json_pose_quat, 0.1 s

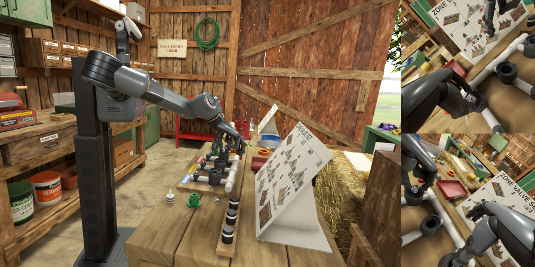R 540 -301 135, 0 0 -100, 98 17 0, 92, tips 17 -10 123, 28 98 125, 6 100 124, -13 40 66. L 557 -98 87, -11 -2 -99, -90 42 9, 6, tips 16 -30 123, 25 -60 124, 6 -45 64, -13 -42 57. Base. Camera 412 -1170 431, 2 97 -25, 100 -1 4
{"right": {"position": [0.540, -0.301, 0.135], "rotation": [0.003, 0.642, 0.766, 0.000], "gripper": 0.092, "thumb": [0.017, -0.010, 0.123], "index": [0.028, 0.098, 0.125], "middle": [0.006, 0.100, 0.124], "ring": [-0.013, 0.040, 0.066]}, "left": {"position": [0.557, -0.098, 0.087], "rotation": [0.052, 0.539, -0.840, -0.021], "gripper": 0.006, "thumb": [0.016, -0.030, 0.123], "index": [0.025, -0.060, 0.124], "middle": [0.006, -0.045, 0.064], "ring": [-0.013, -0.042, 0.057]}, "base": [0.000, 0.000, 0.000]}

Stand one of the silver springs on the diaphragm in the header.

{"right": {"gripper": 0.068, "thumb": [0.017, 0.005, 0.123], "index": [0.027, 0.086, 0.124], "middle": [0.006, 0.088, 0.124]}, "left": {"position": [0.557, -0.097, 0.086], "rotation": [0.052, 0.539, -0.840, -0.024], "gripper": 0.007, "thumb": [0.016, -0.029, 0.123], "index": [0.025, -0.061, 0.124], "ring": [-0.013, -0.041, 0.057]}}
